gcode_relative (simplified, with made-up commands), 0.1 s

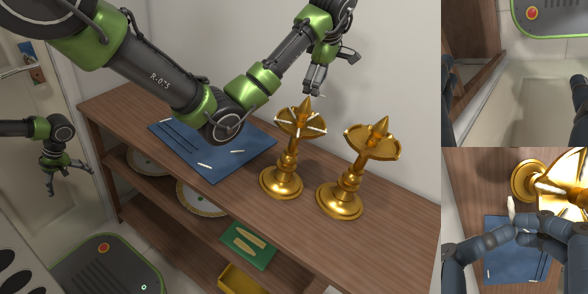R 616 -417 1087, -16 -8 -98, -98 -6 17, 0, tips 0 -7 129, 12 8 131, -12 8 131. L 158 206 654, 17 -3 -98, -97 17 -17, 126, tips 0 75 145, 12 -74 147, -12 -74 147. Base. Camera -74 -597 1466, 62 42 -67, 61 -79 7

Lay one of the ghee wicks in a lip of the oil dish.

T1 G91 G1 X-3.9 Y-24.4 Z9.9 A0.0 B0.2 C-1.6 S0.0
